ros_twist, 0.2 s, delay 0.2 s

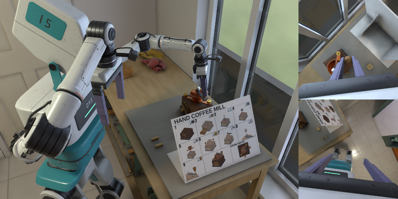R 294 -83 484, 0 0 -100, 0 -100 0, 128. L 556 460 218, 18 -1 -98, 3 -100 1, 31. Base. Camera 615 -675 1001, -25 76 -60, 96 28 -4

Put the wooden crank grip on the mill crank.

right_twist: {linear: {x: 0.000, y: 0.000, z: 0.000}, angular: {x: 0.00, y: 0.00, z: 0.00}}
right_gripper: {position: 0.128}
left_twist: {linear: {x: -0.004, y: -0.003, z: -0.015}, angular: {x: 0.00, y: 0.00, z: 0.00}}
left_gripper: {position: 0.024}
cmd_vel: {linear: {x: 0.000, y: 0.000}, angular: {z: 0.00}}
